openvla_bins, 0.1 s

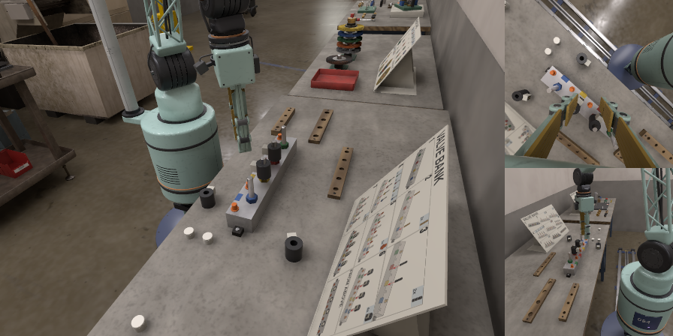R -28 -83 812, 9 80 59, -20 -57 80, 58. Base. Camera 582, -7 -81 -59

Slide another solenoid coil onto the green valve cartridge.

116 135 124 126 109 114 84 128 128 128
